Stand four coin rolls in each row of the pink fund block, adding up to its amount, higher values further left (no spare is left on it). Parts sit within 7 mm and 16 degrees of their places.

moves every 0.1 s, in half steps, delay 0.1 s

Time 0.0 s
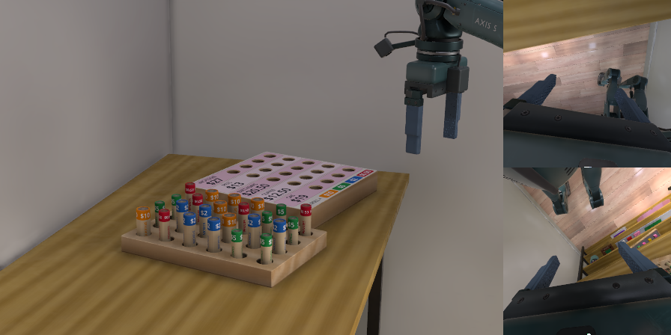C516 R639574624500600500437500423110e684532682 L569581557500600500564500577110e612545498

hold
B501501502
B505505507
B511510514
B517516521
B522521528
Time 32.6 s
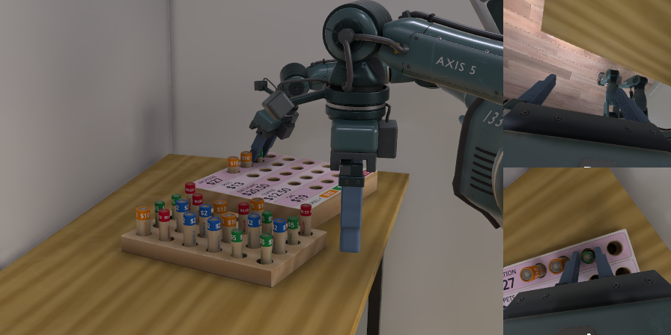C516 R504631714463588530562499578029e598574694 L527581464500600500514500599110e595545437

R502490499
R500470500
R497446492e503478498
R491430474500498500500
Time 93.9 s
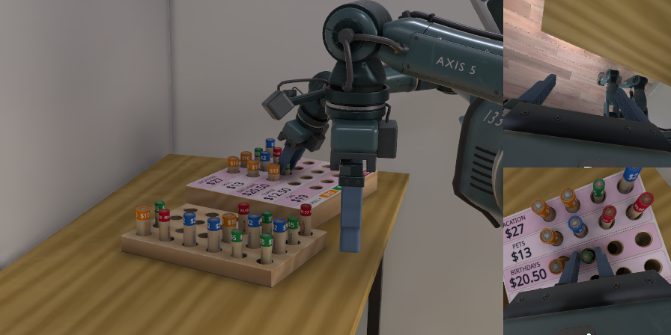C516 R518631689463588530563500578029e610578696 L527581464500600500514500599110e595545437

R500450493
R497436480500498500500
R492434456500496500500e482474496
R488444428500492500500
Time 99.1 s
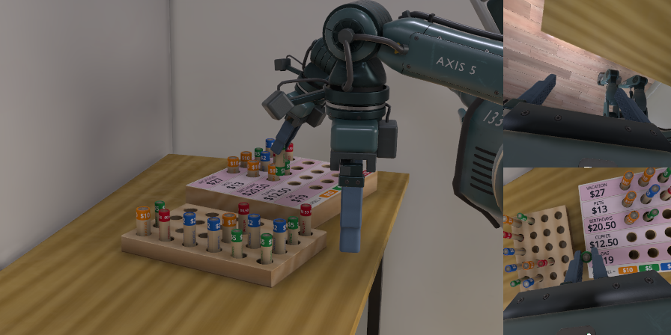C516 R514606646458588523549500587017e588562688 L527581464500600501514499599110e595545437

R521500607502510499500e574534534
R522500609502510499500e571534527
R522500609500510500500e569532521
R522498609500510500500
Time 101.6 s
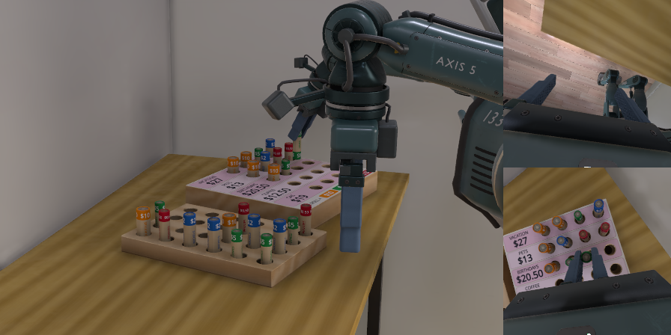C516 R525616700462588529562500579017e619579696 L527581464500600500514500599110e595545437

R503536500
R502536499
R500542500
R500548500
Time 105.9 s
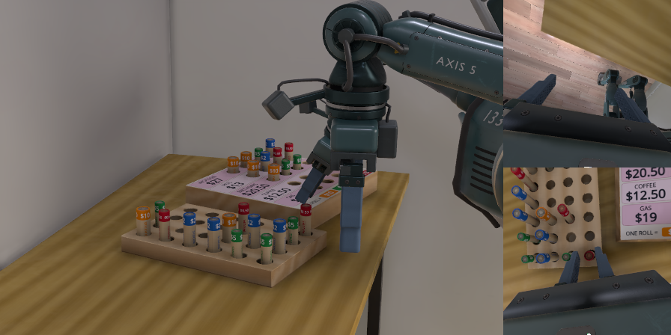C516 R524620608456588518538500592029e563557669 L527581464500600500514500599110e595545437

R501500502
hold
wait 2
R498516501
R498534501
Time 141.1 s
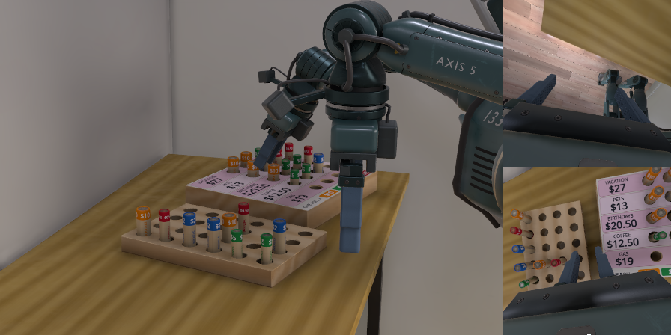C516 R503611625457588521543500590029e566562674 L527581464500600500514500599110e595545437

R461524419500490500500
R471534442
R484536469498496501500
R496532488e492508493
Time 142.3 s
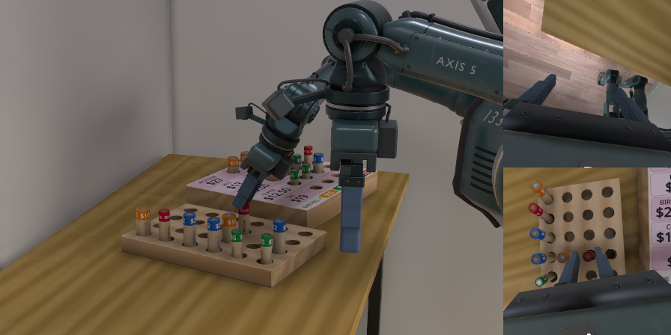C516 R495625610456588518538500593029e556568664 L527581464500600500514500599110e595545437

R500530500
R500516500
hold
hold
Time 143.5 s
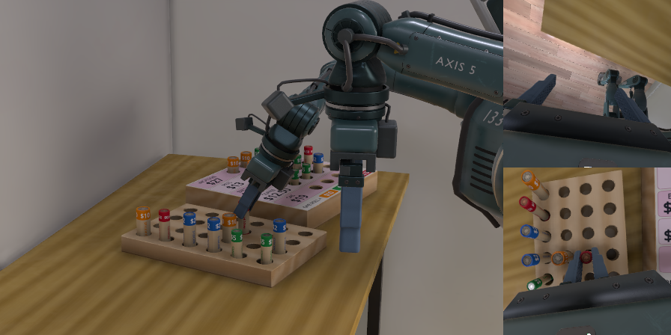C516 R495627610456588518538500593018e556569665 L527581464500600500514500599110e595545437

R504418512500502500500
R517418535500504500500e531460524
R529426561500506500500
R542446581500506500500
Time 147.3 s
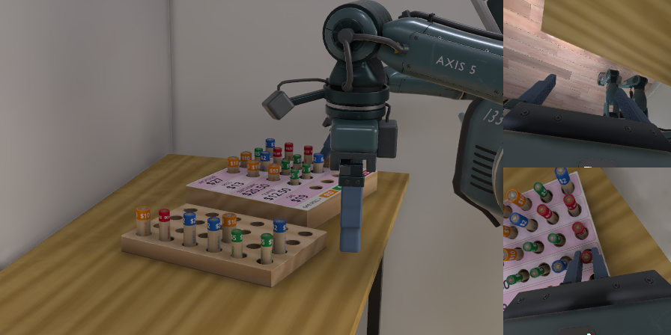C516 R543629704462588530562500578018e638587693 L527581464500600500514500599110e595545437

hold
hold
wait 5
R498500501500500500512
hold
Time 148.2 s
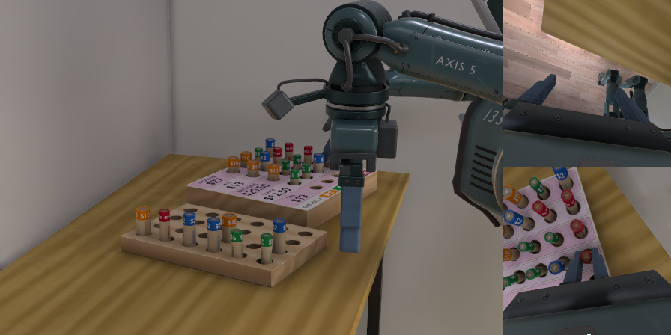C516 R543630704462588530562500578018e638587693 L527581464500600500514500599110e595545437

R500500500
hold
R500488500
R500468500
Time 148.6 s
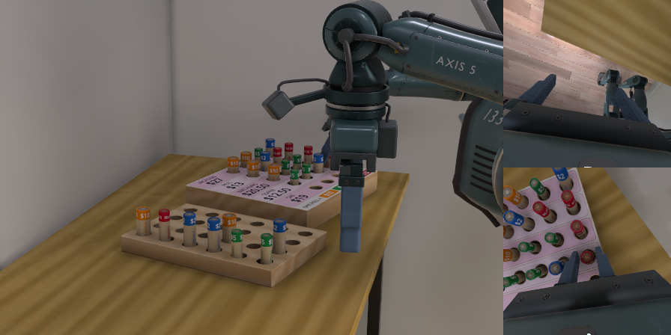C516 R543630704462588530562500578030e638587693 L527581464500600500514500599110e595545437

R496446491
R489430478500498500500
R476430455500496500500
R464446429500496500500
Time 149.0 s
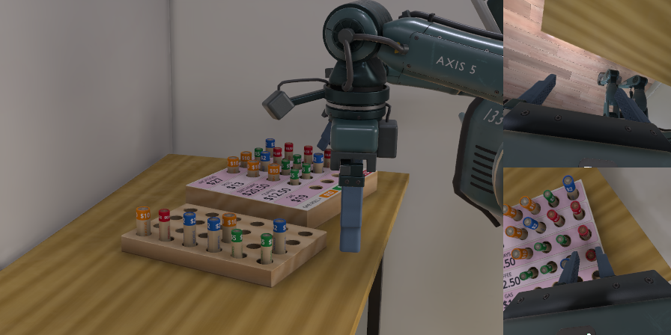C516 R542617701462588530561500579030e634585694 L527581464500600500514500599110e595545437

R453464408500494500506
R447480400500492500500
R447490397500492500500
R448498399500492500500
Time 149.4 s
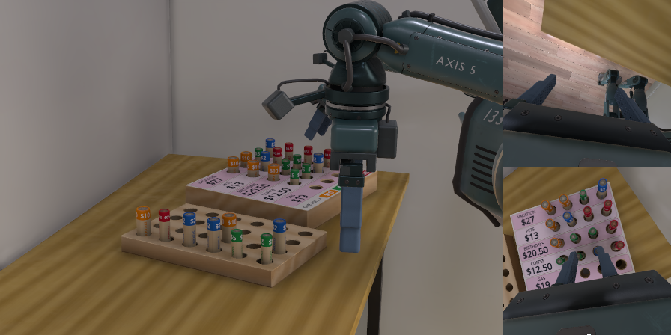C516 R532611682461588528558500582036e618578696 L527581464500600500514500599110e595545437

R448500399498492501500e413460491
R447500397497492500500
R447498397500492500500
R447502397500490500500
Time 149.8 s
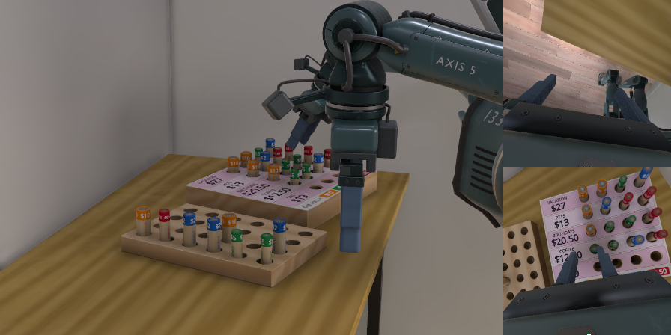C516 R521610661460588526553500585036e597569693 L527581464500600500514500599110e595545437

R448502399498492501500
R448500399498492501500e404470450
R447500397500492500500e406468443
R447500397500492500500e412474436
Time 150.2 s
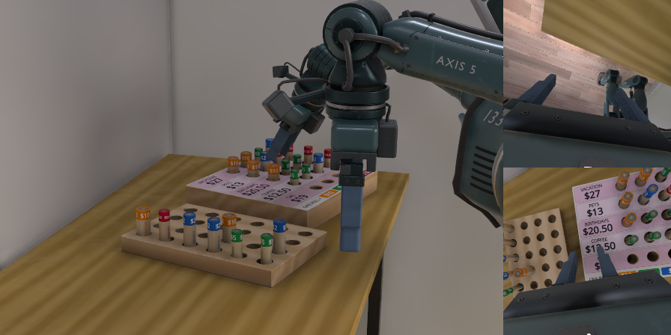C516 R511610642458588524549500587036e582565686 L527581464500600500514500599110e595545437

R450502397498492501500e418482432
R449500396498490501500
R447502397498490501500
R448508399500492500500
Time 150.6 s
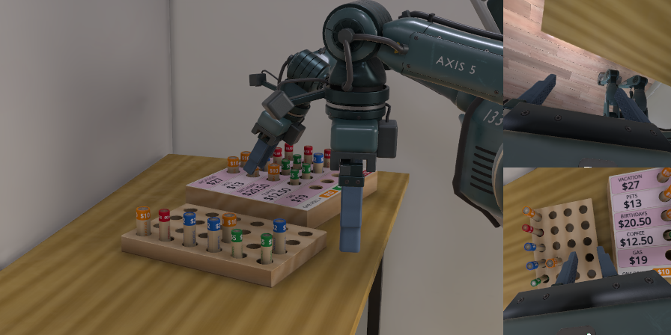C516 R498610617457588521543500590036e560560667 L527581464500600500514500599110e595545437

R454518409500494500500
R463530428500494500500
R476536455
R490534480498498501500e488512484
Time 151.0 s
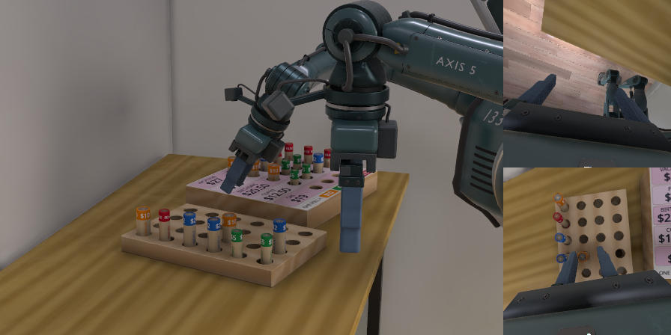C516 R489615600456588519539499592036e550563654 L527581464500600500514500599110e595545437

R498524497e498504497
R501512502
hold
hold
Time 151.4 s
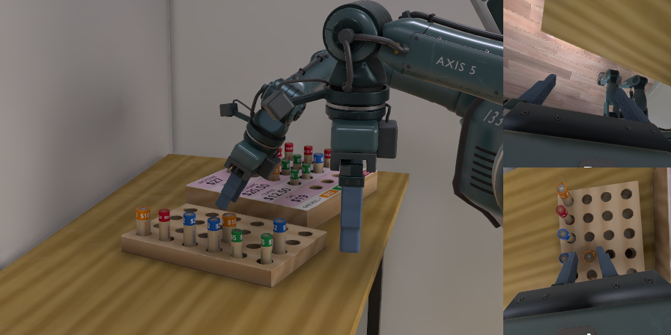C516 R489619599456588518539500592036e550563653 L527581464500600500514500599110e595545437

hold
hold
hold
R502500499
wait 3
R502520499
R502540499
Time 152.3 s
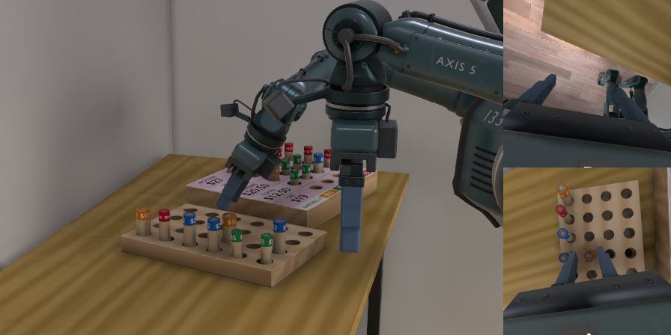C516 R489619599456588518539500592036e550564653 L527581464500600500514500599110e595545437

R502550499
R499544498
R500532500
R500516500
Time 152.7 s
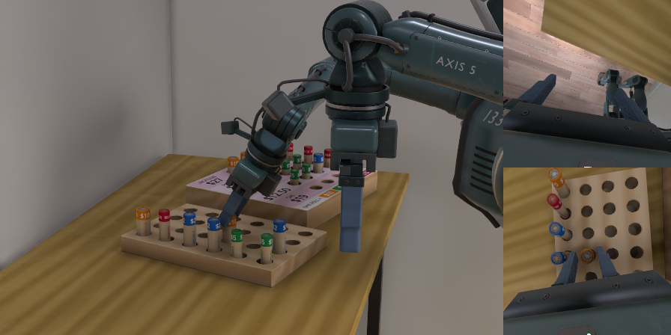C516 R489629599456588518539500592036e549569653 L527581464500600500514500599110e595545437

R500506500
hold
R500500500
R500500500500500500464
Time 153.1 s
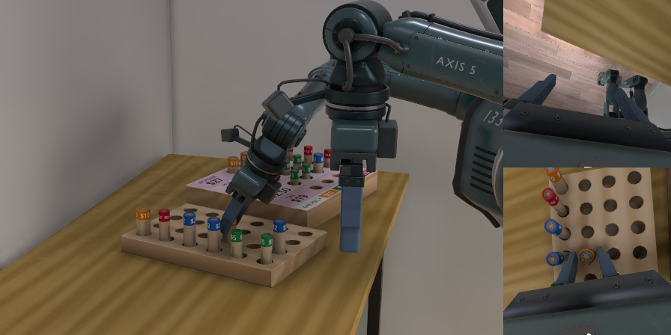C516 R489631599456588518539500592036e549569653 L527581464500600500514500599110e595545437

hold
hold
hold
hold
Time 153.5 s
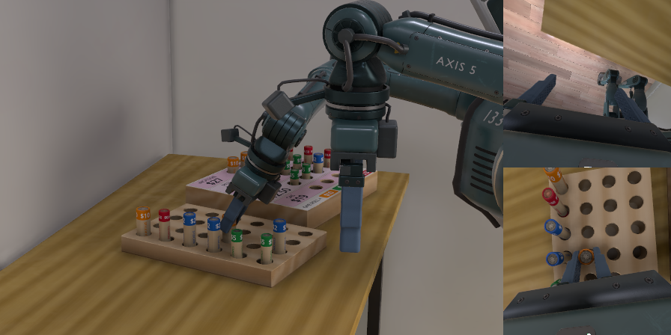C516 R489631599456588518539500592023e549569653 L527581464500600500514500599110e595545437

hold
R500488500
R500468500
R501442502
R505422506
R518416527500502500500
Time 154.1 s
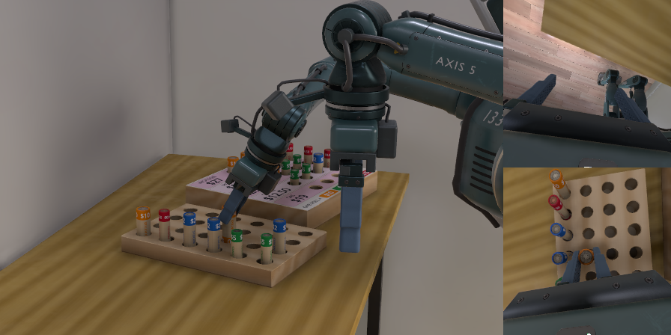C516 R489623599456588518539500592023e550565654 L527581464500600500514500599110e595545437

R535426556500506500500e540462550
R552446581500510500500e555470569
R560466592500512500500e564486577
R563480596502512499500e568494574
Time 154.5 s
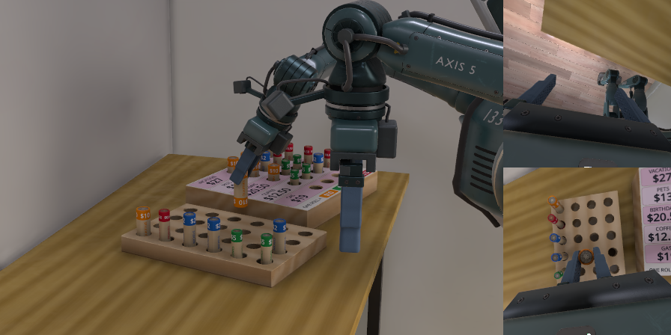C516 R498609611457588520543501590023e561559667 L527581464500600500514500599110e595545437

R563488596502512499500
R565492599502514499500
R565496599500514500500
R563498600500512500500
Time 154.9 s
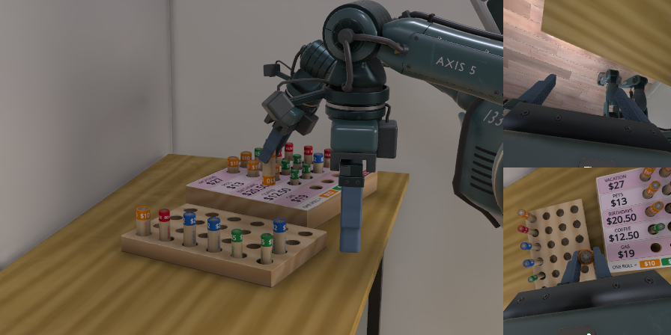C516 R511606632459588524551500586023e578561682 L527581464500600500514500599110e595545437

R564500597500512500500
R565504599502512499500
R564508597502512499500
R556516588502512499500
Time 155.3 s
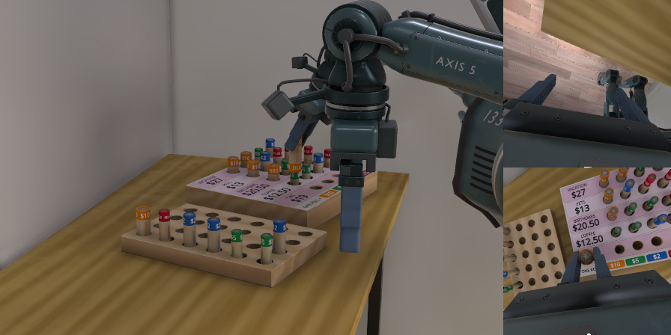C516 R523607649460588527557500582023e593567691 L527581464500600501514499599110e595545437

R545528569500510500500
R528536544
R515534519
R504524505
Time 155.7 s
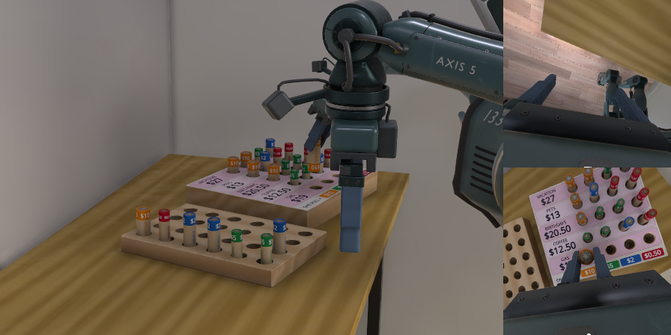C516 R533613665462588529562500578023e611575696 L527581464500600500514500599110e595545437

hold
R500502500
hold
hold
R502514496
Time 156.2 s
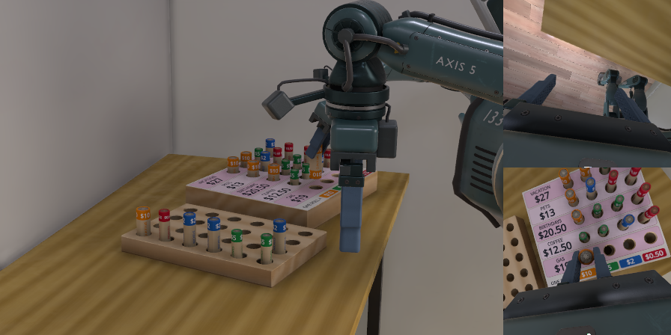C516 R533616665462588529562500578023e611576696 L527581464500600500514500599110e595545437

R502530496
R502536496
R502534499
R502540499
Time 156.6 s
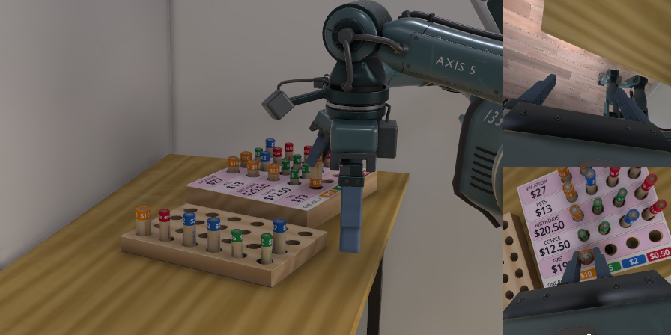C516 R533621664463588530562500578023e611577696 L527581464500600500514500599110e595545437

R500546500
R500538500
R500526500
R502512499
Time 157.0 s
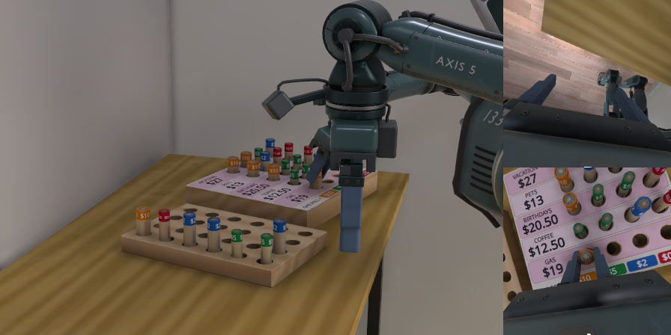C516 R533630664463588530562500578023e611579696 L527581464500600500514500599110e595545437

hold
hold
hold
R500502500500500500512
hold
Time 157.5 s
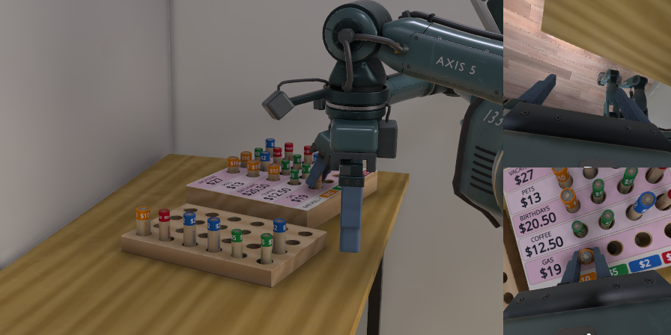C516 R533631664462588530562500578023e611579696 L527581464500600500514500599110e595545437

hold
hold
R500488500
R500468500
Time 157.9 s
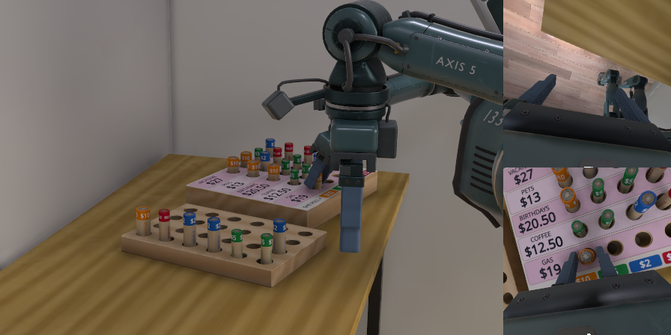C516 R533631664462588530562500578035e611579696 L527581464500600500514500599110e595545437

R496444495e496480498
R492426486
R482424463502496499500
R469438436502494499500
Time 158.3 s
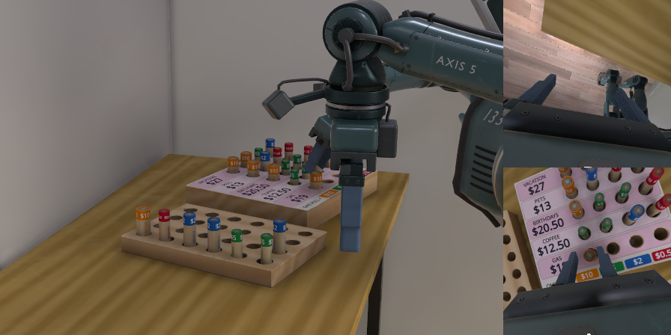C516 R532618662462588530562500578035e607574695 L527581464500600500514500599110e595545437

R456458413500492500494
R451480399500490500500
R450494395500490500500e394460453
R449500393498490501500e398460442
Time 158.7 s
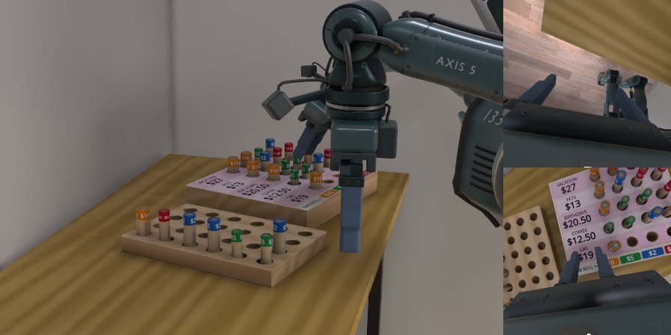C516 R523611644461588528557499582029e586565688 L527581464500600500514500599110e595545437

R450500395498490501500
R449502396500490500500
R449502396500490500500
R450500395498488501500
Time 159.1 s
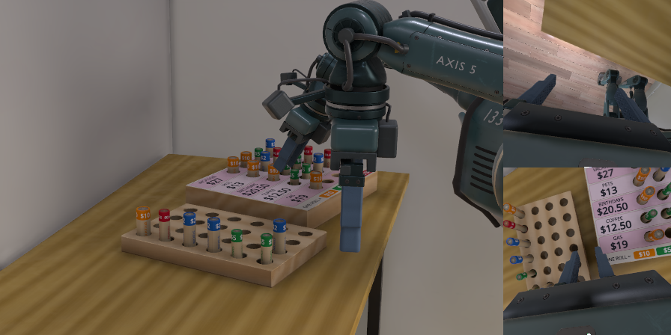C516 R512611622459588525551499586029e566560673 L527581464500600500514500599110e595545437

R450500395498488501500e433488418
R451500396500490500500e439488413
R451504396500490500500e444496410
R450508397498490501500e450504410
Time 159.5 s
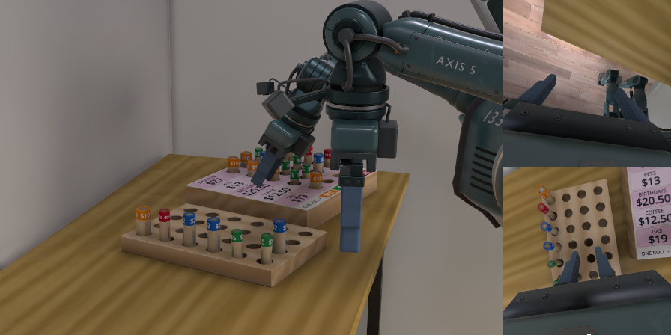C516 R502611600457588522545499590029e552558654 L527581464500600500514500599110e595545437

R456518408498490501500
R464528427498492501500
R478536454500494500500
R490536480
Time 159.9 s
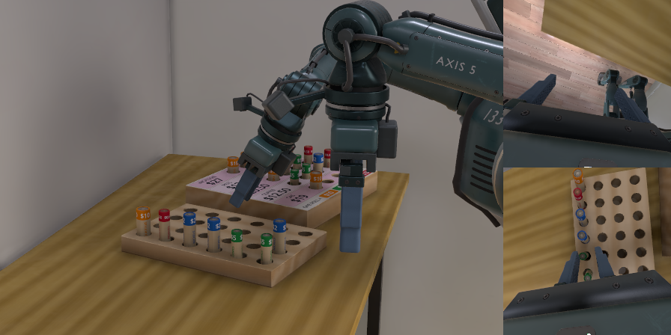C516 R493615582456588519539500592029e545561640 L527581464500600500514500599110e595545437

R496526495
hold
hold
R501500502
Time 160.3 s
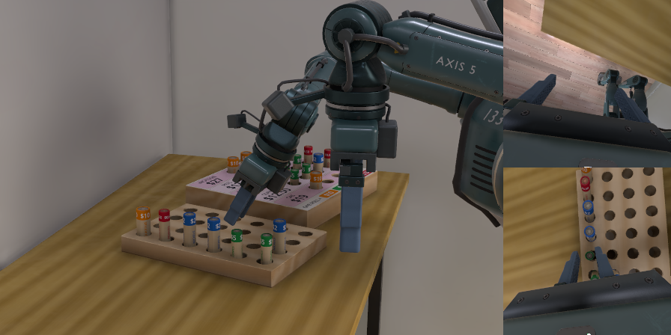C516 R492620581456588519538499592029e544563639 L527581464500600500514500599110e595545437

hold
R500510500
R498528501
R500542503
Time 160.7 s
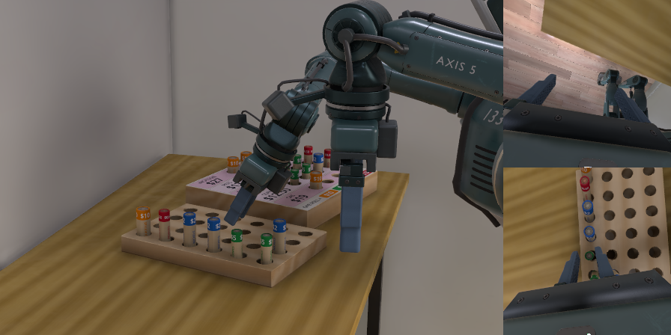C516 R493621581456588519538500592029e544564639 L527581464500600500514500599110e595545437

R501548502
R501538502
R500524500
R500510500
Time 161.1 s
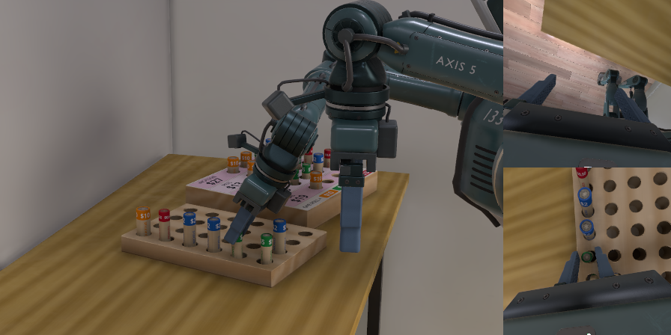C516 R492630581456588519538500592029e543569639 L527581464500600500514500599110e595545437

hold
hold
R500500500500500500470
hold
hold
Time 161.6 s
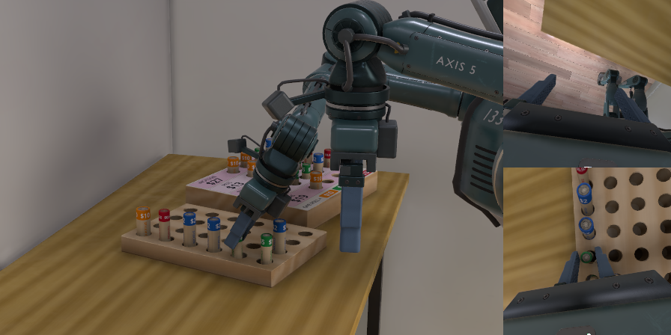C516 R492631581456588519538500592024e543569639 L527581464500600500514500599110e595545437

hold
hold
hold
R500496500
R500480500
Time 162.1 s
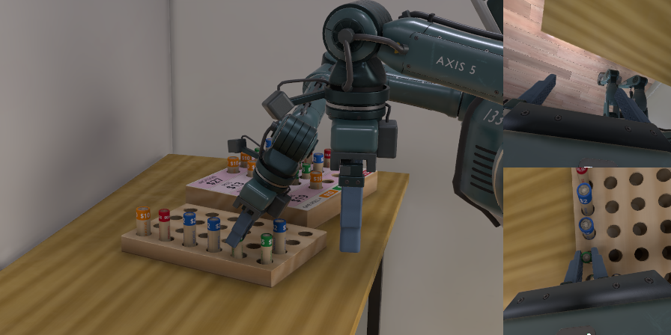C516 R492631581456588519538500592017e543569639 L527581464500600500514500599110e595545437

R500458500e507472502
R501436504
R506422511
R518424537500504500500
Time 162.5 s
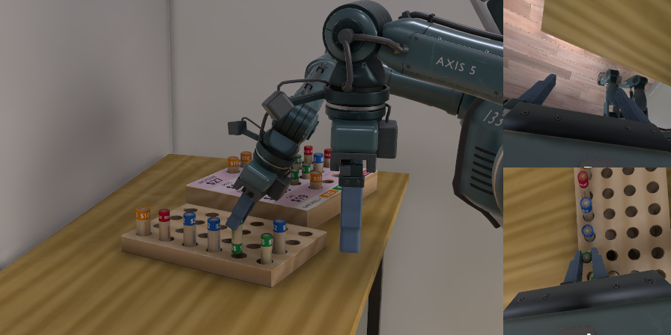C516 R493621582456588518538500592017e544564640 L527581464500600500514500599110e595545437

R531436564500506500500
R542454586500508500500
R546470593500508500500e548482584
R547484595500508500500e554490585
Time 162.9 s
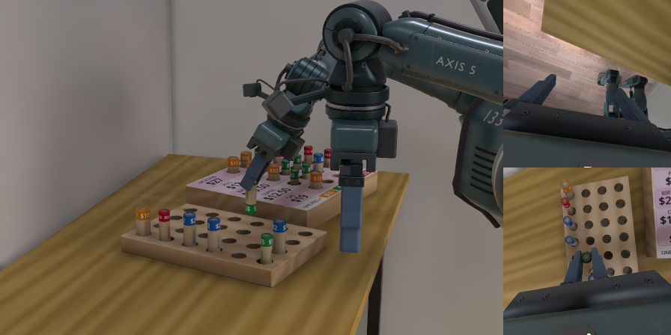C516 R500609595456588520542500591017e551558651 L527581464500600500514500599110e595545437

R549490598502510499500e560498585
R549494598502510499500e563506580
R548496597500508500500e570510575
R549498598500508500500e577516575
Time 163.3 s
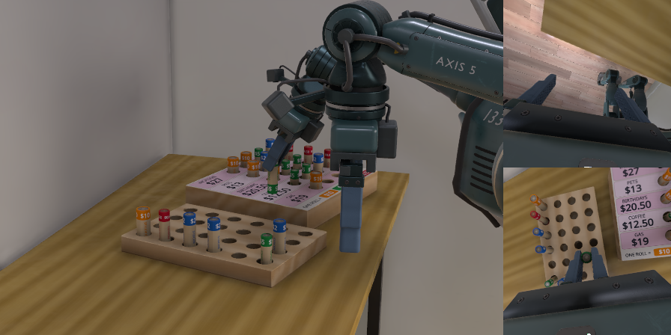C516 R510607616458588523548500588017e563557669 L527581464500600501514499599110e595545437

R548498597502510499500e580518570
R548500597502510499500e586520563
R548500597502508499500
R549500598500508500500
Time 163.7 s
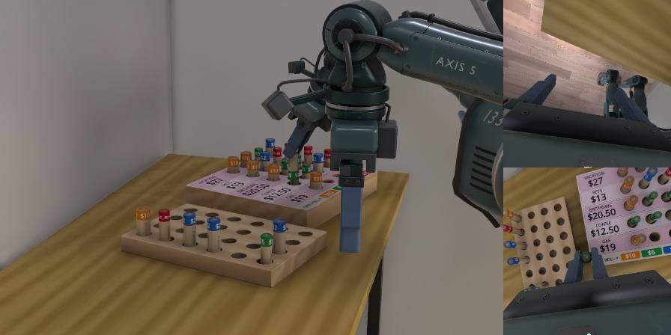C516 R522607639459588526553500585017e585563687 L527581464500600501514499599110e595545437

R548500597500510500500
R548498599500510500500
R548498597502508499500
R549500598502508499500
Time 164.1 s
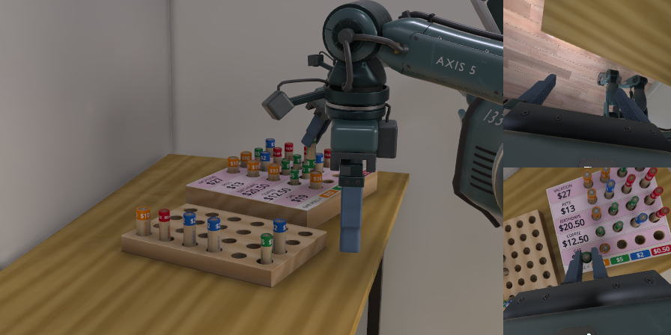C516 R532607659461588528558500581017e607572695 L527581464500600501514499599110e595545437

R549504594502508499500
R537522572500508500500
R522540546
R511542522
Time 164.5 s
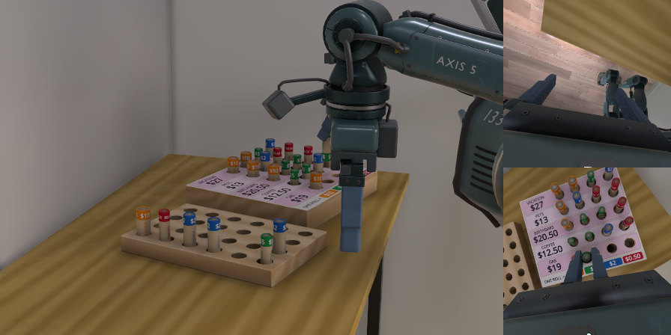C516 R540611675462588529562500578017e623580696 L527581464500600500514500599110e595545437

R505532506
R500518500
hold
hold
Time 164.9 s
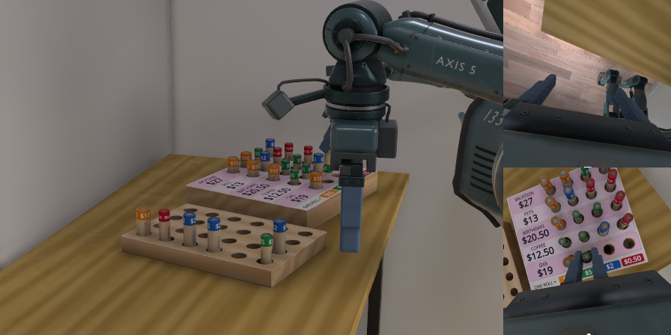C516 R540616676463588530562500578017e625581696 L527581464500600500514500599110e595545437

R499498498
R499500498
R499514498
R499528498
R500534500
R500534500
